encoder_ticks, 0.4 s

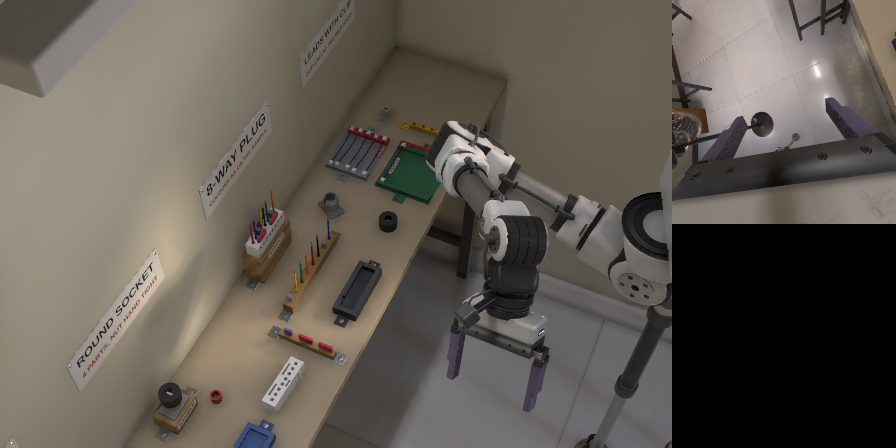R joints 28 99 -49 127 111 -86 -133, 495 281 356, 7 52 -85, 88 -43 -20, 110. Torso joints 616. Camera 596 928 1534, 10 -61 -79, -99 -13 -3
2372,3172,1492,3496,3307,1067,533,110,616

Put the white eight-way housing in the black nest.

2420,3206,1350,3465,3110,1308,630,110,616
